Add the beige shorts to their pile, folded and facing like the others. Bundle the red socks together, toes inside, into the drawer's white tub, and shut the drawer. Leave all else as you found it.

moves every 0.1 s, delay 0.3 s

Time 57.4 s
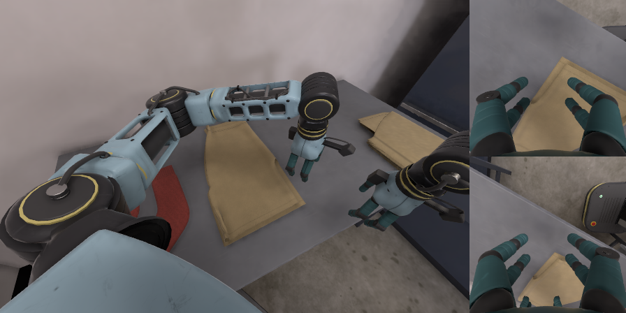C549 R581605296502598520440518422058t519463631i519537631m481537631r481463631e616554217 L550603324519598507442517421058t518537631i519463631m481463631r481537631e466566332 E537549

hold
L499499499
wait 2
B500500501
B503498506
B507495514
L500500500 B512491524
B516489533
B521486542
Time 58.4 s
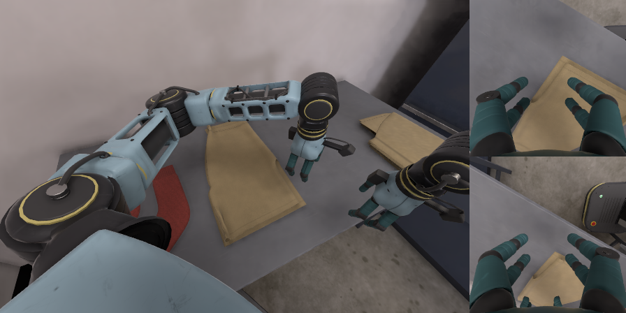C549 R581605296502598521440518422058t519463631i519537631m481537631r481463631e616554217 L550602324519598508442518421058t518537631i519463631m481463631r481537631e467566332 E537549

B525483549
B528481557
B531480563
B535478569
B538476573
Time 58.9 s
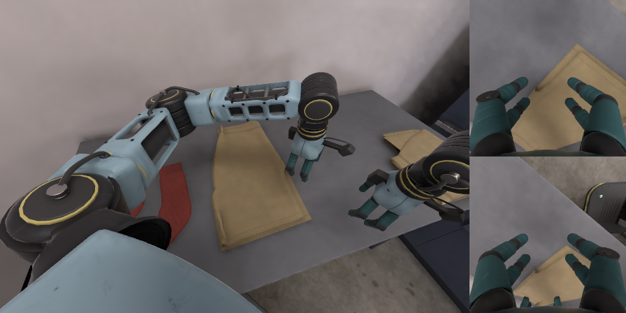C549 R581605296502598520440518422058t519463631i519537631m481537631r481463631e616555217 L550603324519598508442517421058t518537631i519463631m481463631r481537631e466566332 E537549

B539475577
B540475580
B541474581
B542474582
B541474581
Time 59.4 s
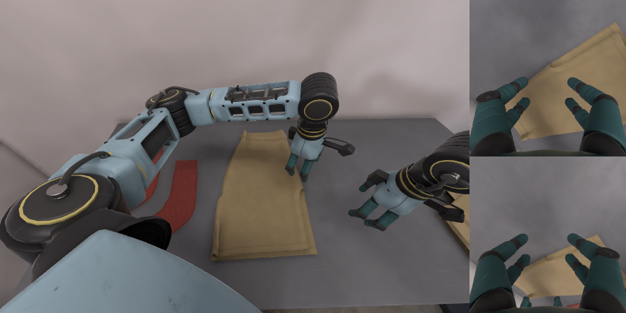C549 R581605296502598520440517422058t519463631i519537631m481537631r481463631e613554213 L550603324519598508442517421058t518537631i519463631m481463631r481537631e466566332 E537549

B540475579
B539475577
B537476573
B534478568
R499499499 B532480563
